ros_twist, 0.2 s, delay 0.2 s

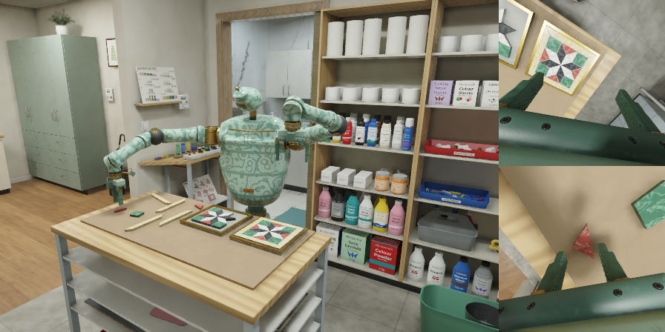R 491 -584 942, 0 1 -100, 48 88 1, 48. L 482 285 1218, 0 1 -100, 0 100 1, 110. Base. Camera 1872 508 1555, -93 -27 -26, -28 96 0

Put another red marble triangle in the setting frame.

right_twist: {linear: {x: 0.002, y: -0.001, z: -0.012}, angular: {x: 0.00, y: 0.00, z: 0.00}}
right_gripper: {position: 0.048}
left_twist: {linear: {x: 0.000, y: 0.000, z: 0.000}, angular: {x: 0.00, y: 0.00, z: 0.00}}
left_gripper: {position: 0.110}
cmd_vel: {linear: {x: 0.000, y: 0.000}, angular: {z: 0.00}}
